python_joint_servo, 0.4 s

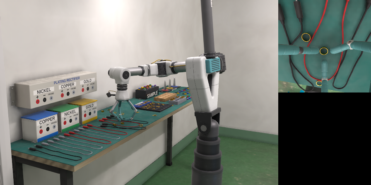R joints 87 14 -87 90 -99 91 -5, 492 87 -2, 0 0 -100, -18 -98 0, 28, tips 0 -20 167, 18 10 167, -18 10 167. Torso joints 264. Base. Camera -594 1526 542, 55 -81 -19, -83 -56 0
arm.servo_j([1.517, 0.246, -1.510, 1.564, -1.736, 1.589, -0.081])
arm.gripper.move(0.028)
arm.move_thumb(0.000, -0.020, 0.167)
arm.move_index(0.018, 0.010, 0.167)
arm.move_middle(-0.018, 0.010, 0.167)
torso.move(0.264)
base.move(0.000, 0.000, 0.000)

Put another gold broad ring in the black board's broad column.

arm.servo_j([1.498, 0.245, -1.524, 1.556, -1.755, 1.569, -0.086])
